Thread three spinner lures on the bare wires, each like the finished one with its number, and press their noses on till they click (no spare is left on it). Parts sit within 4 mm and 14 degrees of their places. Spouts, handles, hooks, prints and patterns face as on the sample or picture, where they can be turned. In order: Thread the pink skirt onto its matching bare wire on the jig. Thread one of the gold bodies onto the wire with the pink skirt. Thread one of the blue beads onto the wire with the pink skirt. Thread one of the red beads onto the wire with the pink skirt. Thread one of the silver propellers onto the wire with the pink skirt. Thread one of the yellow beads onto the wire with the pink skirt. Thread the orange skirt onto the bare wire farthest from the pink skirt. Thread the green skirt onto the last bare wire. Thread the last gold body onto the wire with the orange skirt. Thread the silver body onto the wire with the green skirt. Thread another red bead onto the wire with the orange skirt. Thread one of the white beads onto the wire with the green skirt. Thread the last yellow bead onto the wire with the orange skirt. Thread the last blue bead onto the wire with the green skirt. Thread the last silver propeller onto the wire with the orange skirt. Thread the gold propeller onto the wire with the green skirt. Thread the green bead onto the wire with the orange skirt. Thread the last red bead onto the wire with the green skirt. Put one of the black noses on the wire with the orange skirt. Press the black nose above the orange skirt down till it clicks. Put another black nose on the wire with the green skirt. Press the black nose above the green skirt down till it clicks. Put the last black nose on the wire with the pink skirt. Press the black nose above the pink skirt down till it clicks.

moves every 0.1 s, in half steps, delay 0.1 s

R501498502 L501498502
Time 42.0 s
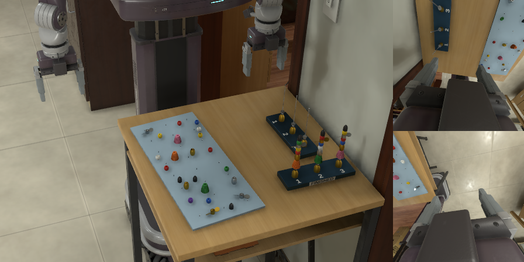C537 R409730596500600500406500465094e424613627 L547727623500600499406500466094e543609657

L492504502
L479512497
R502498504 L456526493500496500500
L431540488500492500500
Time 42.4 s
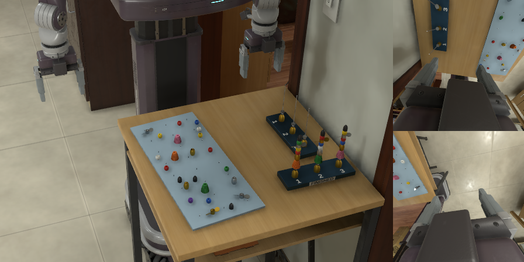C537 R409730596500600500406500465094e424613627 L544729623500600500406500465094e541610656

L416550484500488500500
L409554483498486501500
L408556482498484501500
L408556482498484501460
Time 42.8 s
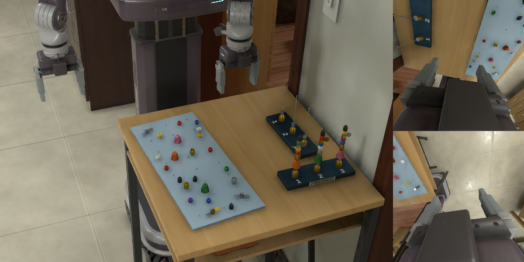C537 R409730596500600500406500465094e424613627 L526740619501600500410501457094e531619649

L409554483498484501460
L407554484499484503460
L406554483499484503472
L408554482498484501500
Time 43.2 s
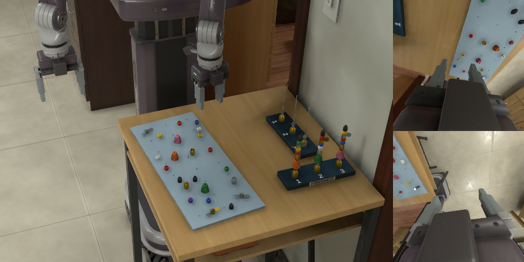C537 R409730596500600500406500465094e424613627 L506752615501600501415501447040e517631644

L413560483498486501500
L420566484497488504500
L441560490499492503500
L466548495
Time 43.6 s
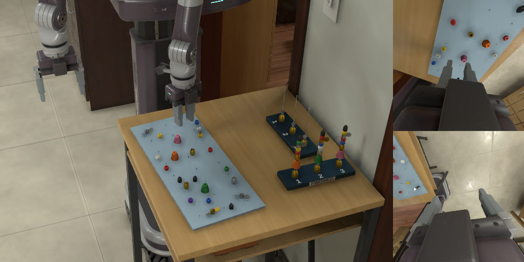C537 R409730596500600500406500465094e424613627 L487766611501600501421501439030e503649641

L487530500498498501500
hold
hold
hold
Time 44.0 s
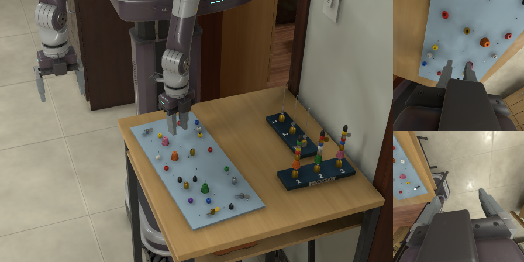C537 R409730596500600500406500465094e424613627 L486770610501600500422501438030e501653641

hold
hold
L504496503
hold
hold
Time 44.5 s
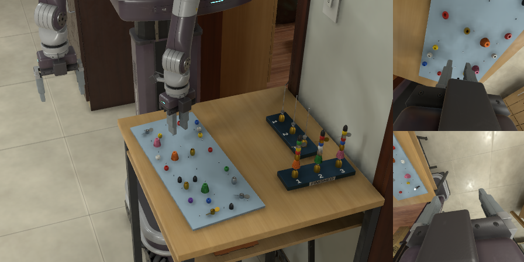C537 R409730596500600500406500465094e424613627 L486770610500600500422500438030e501653641

hold
L486498498500496500500
L470498493498490501500
L449498488498482501500
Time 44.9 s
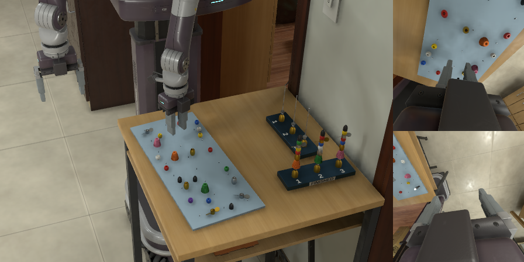C537 R409730596500600500406500465094e424613627 L484770610500600500423500436030e501653641

L435498481498476501500
L441498485500480500500
L459498489500490500500
L480498497
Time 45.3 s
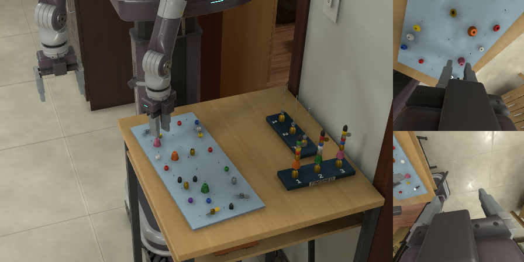C537 R409730596500600500406500465094e424613627 L471770606501600500433500426030e494659643

hold
hold
hold
L501514502
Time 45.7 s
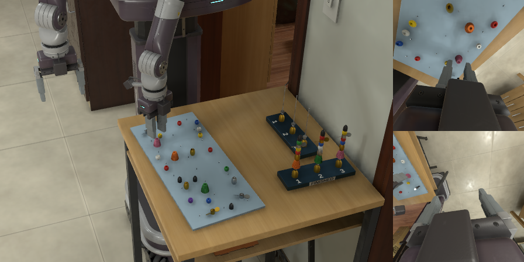C537 R409730596500600500406500465094e424613627 L470770606500600500433500426030e494659643

L501528502
L504532503
L504524503
L502514504
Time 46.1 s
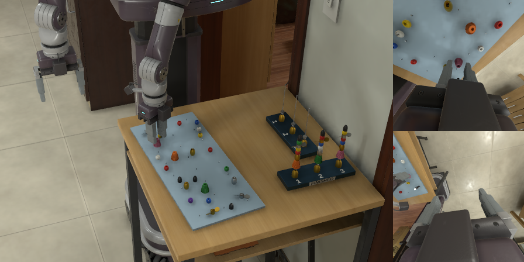C537 R409730596500600500406500465094e424613627 L470775606500600500433500426030e494664643

hold
hold
L501498502499500503480
hold
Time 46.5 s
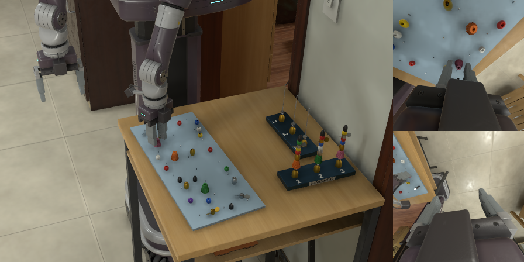C537 R409730596500600500406500465094e424613627 L470777606500600500433500426028e494666643

L501498502500500500500
hold
hold
hold
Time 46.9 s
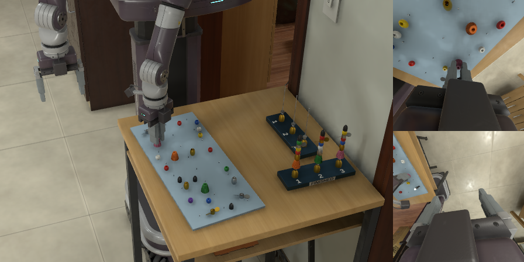C537 R409730596500600500406500465094e424613627 L470777606500600500433500426013e494666643

L504482503
L510466502
L530446501500498500500
L555434502
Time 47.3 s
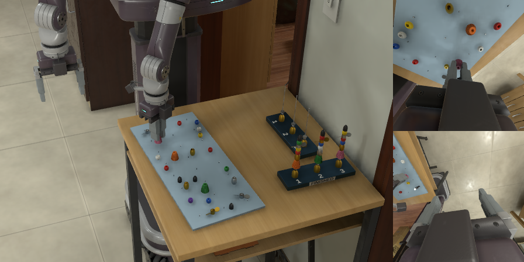C537 R409730596500600500406500465094e424613627 L473771606500600500433499426013e495659643

L579440501500496500500
L596454499500492500500
L603464500502490499500
L606466500502490499500
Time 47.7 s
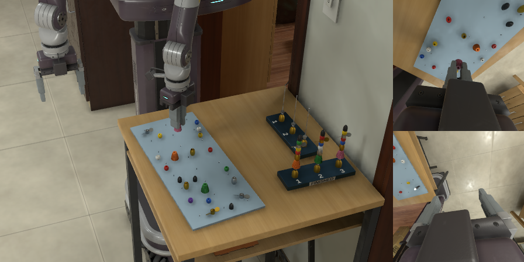C537 R409730596500600500406500465094e424613627 L491760605499600499437499423013e507645640

L606468500502490499500
L604468501501488497500
L606468500501488497500
L606468502500488500500
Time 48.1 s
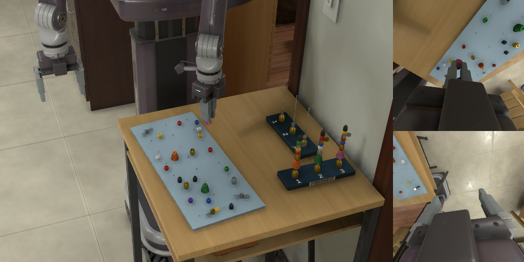C537 R409730596500600500406500465094e424613627 L513754605499600500443499418013e521637639

L606468502500488500500
L606468500501488497500
L607468500501490497500
L607468500502490499500
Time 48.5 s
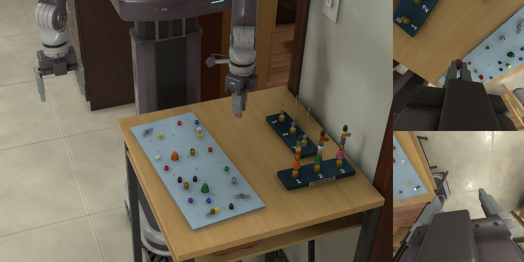C537 R409730596500600500406500465094e424613627 L532748605499600500449499414013e532632640

L606468500500488500500
L606468500499488498500
L607468500501488497500
L607466500501490497500
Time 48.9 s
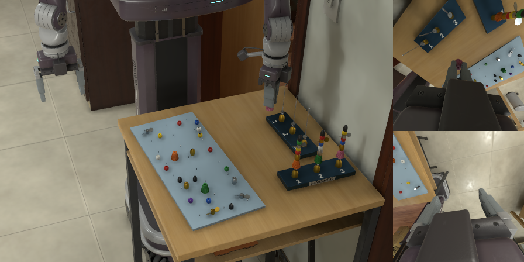C537 R409730596500600500406500465094e424613627 L554742604499600499456499410013e546628643

L605468499499492498500
L598470500499494498500
L577478501
L550484502
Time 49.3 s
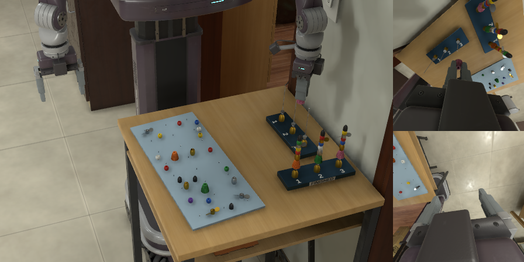C537 R409730596500600500406500465094e424613627 L574736604499600499461499408013e558626646

L525492501
L507496501500498500500
L501498502
hold
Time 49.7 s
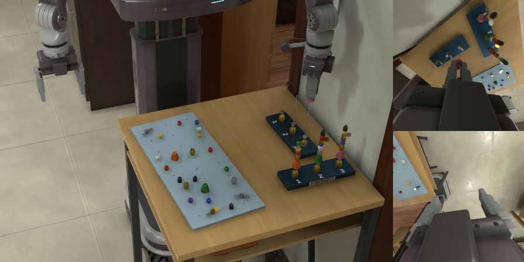C537 R409730596500600500406500465094e424613627 L579734604500600500462499408013e561626647

L501502502
L500512500
L500524500
L500530500
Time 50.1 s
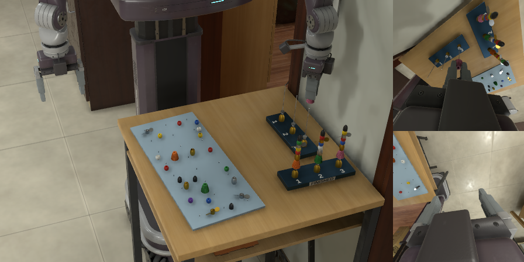C537 R409730596500600500406500465094e424613627 L579737603500600500462500408013e562628646

L498530501
L499530503
L499534503
L502542504
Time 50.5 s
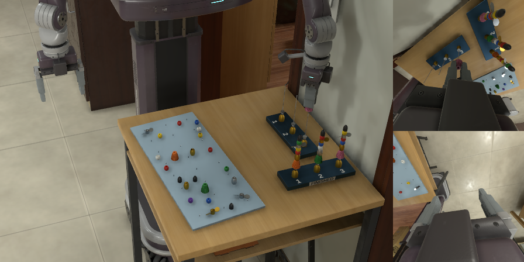C537 R409730596500600500406500465094e424613627 L578743603500600500462500408013e562632644

L502550504
L501554502
L499556503
L499556503
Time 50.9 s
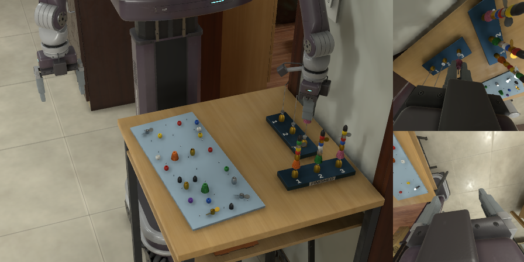C537 R409730596500600500406500465094e424613627 L578754603500600500462500408013e563640642

L499552503
L500542504
L502528504500500500517
L501514502
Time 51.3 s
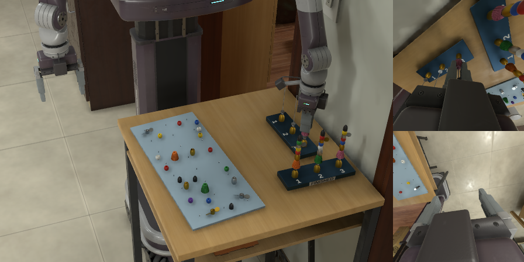C537 R409730596500600500406500465094e424613627 L578765603500600500462500408013e564651639

hold
hold
hold
hold
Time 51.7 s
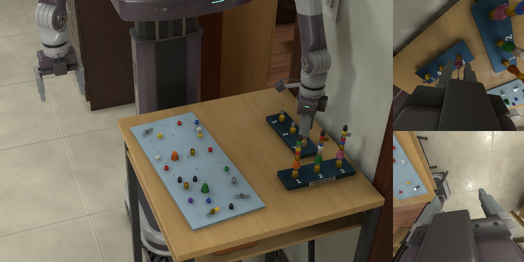C537 R409730596500600500406500465094e424613627 L578766603500600500462500408030e564651639

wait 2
L497484504
L488470504500502500500
L462468508500506500500
L434476511500510500500
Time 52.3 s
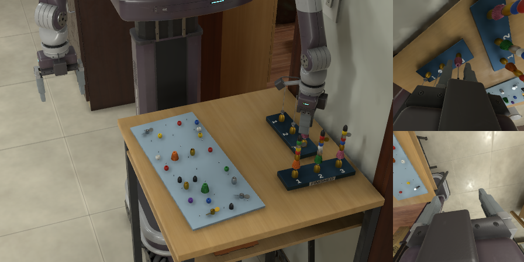C537 R410730596500600500406500465094e424613627 L577763603500600500461500408030e563648639

L423490512500520500500
L422502510500532500500
L426510508498536501500
L429512507499538503500
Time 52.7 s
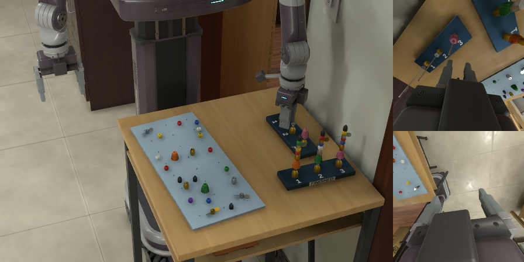C537 R409730596500600500406500465094e424613627 L562760605500600500449500414030e554643638

L431510506501538502500
L431508501500536500500
L430510499500536500500
L430510499501538502495
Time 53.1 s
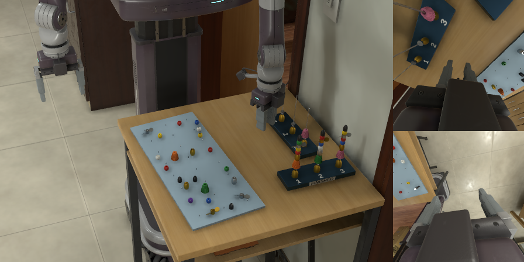C537 R409730596500600500406500465094e424613627 L546763606501600500425500434030e541645636

L431510497501538502500
L432510494499536503500
L433510491498536501500
L432510490498536501500
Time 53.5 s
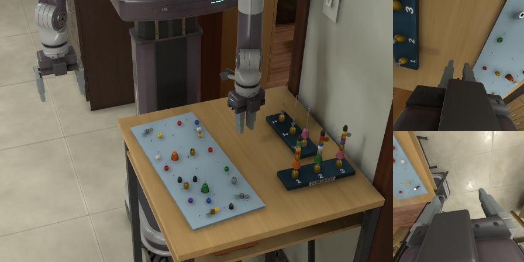C537 R409730596500600500406500465094e424613627 L532765604500600500411500454025e534647636

L432510490501538502500
L432508485501538502500
L435510486500536500500
L434510484498536501500
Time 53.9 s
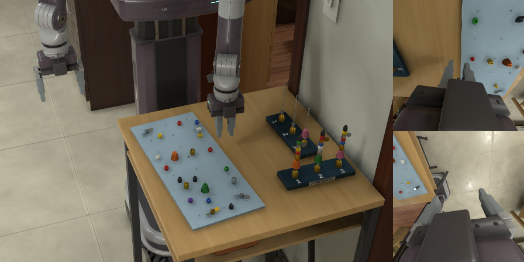C537 R409730596500600500406500465094e424613627 L516768601500600501402500483025e521652635

L427510479499534503500
L423510476499528503500
L436508481498518501500
L458506488
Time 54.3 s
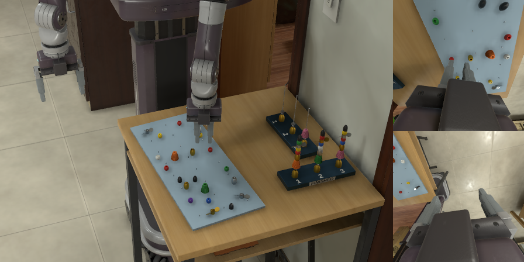C537 R409730596500600500406500465094e424613627 L502770597500600501400500503025e514657635

L479502495
hold
hold
hold
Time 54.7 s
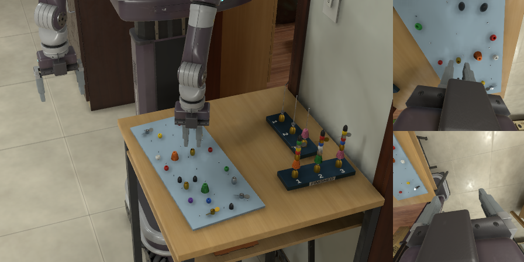C537 R409730596500600500406500465094e424613627 L496771595500600500400500507025e511660636

L501516502
L501532502
L502536504
L501528502
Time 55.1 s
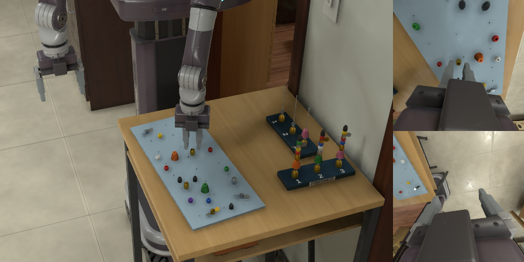C537 R409730596500600500406500465094e424613627 L496776595500600500400500507025e511665636

L502516504
hold
hold
L501498502500500500486
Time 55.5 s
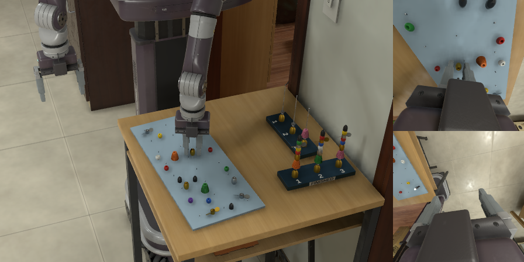C537 R409730596500600500406500465094e424613627 L496779595500600500400500506025e511667636

L501498502
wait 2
L501498502500500500497
L501498502500500500506
hold
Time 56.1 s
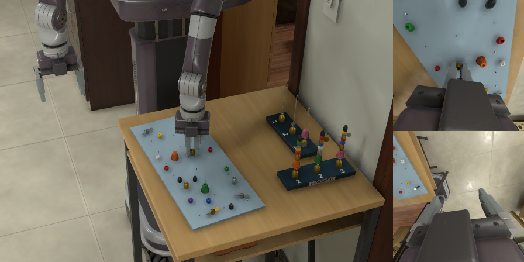C537 R409730596500600500406500465094e424613627 L496779595500600500400500506014e511667636

hold
L504482503
L508466503
L527446504
L549434509500502500500
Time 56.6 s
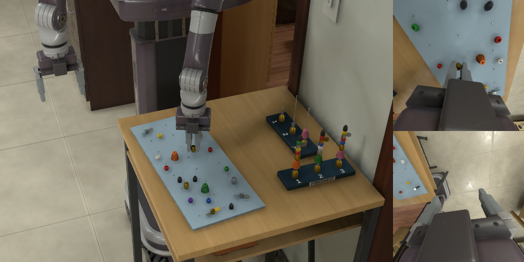C537 R409730596500600500406500465094e424613627 L498775595500600500400500507014e511664635

L572436510500506500500
L591448512502510499500
L598458513502512499500
L600462512502514499500
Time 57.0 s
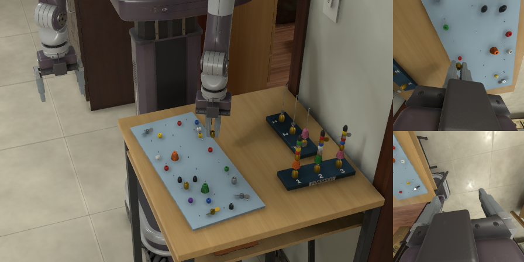C537 R409730596500600500406500465094e424613627 L513763597499600499401499512014e520650635

L600462512502514499500
L600462512502514499500
L600462512500514500500
L601462514499514498500
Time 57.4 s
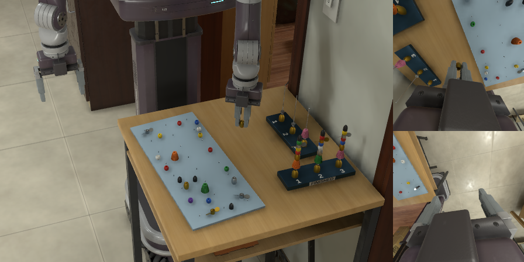C537 R409730596500600500406500465094e424613627 L534755599499600500402499522014e533641637

L601462514501514497500
L602462511502514499500
L602462511502514499500
L602462511500512500500
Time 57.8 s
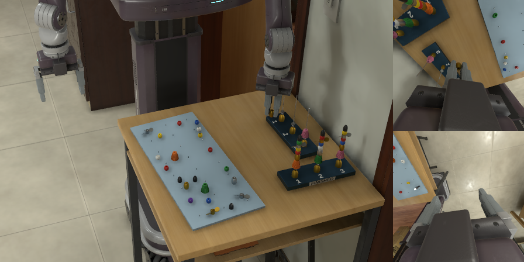C537 R409730596500600500406500465094e424613627 L557746601499600500406499533014e550633641

L598462513499510498500
L591464512499508498500
L571474511502506499500
L548482507
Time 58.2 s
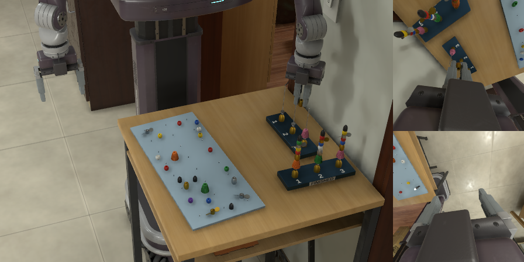C537 R409730596500600500406500465094e424613627 L574740603499600500408500538014e558630644

L524492503
hold
hold
L499498503
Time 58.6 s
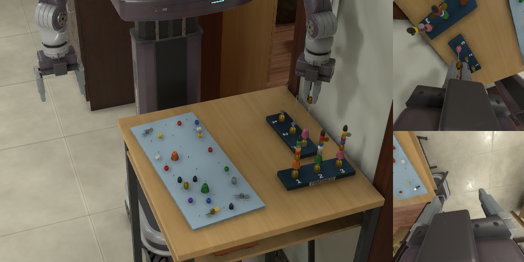C537 R409730596500600500406500465094e424613627 L578739603500600501408499539014e562630646

hold
hold
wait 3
L500510504
L500522504
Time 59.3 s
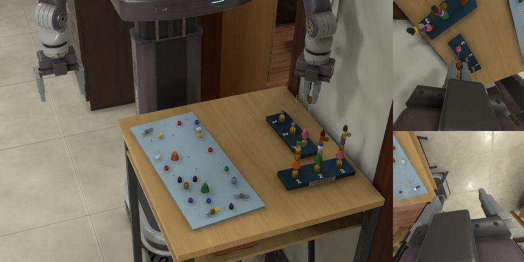C537 R409730596500600500406500465094e424613627 L578739603500600500408500539014e562630646

L501524502
L501522502
L499528503
L499536503
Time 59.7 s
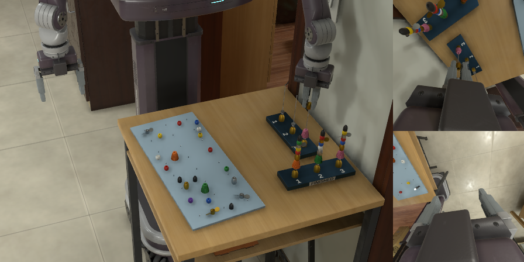C537 R409730596500600500406500465094e424613627 L578744604500600501408499539014e562633644

L501544502
L502550504
L500552504
L499550503
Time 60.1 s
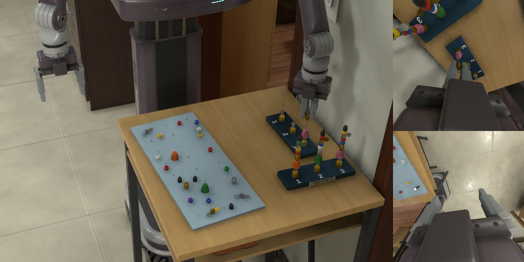C537 R409730596500600500406500465094e424613627 L578754603500600501408499539014e563641642

L499540503
L500526504500500500513
L500512504
hold
